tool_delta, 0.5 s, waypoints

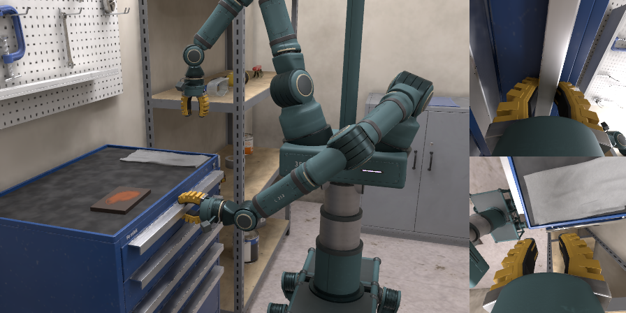R -137 334 1608, 1 100 -1, -95 1 31, 35. L -150 537 1271, -95 -2 31, 2 -100 -1, 17. Camera 604, 0 29 96, 100 0 0

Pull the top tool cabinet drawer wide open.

R500499500498500500499 L500502429503500500483
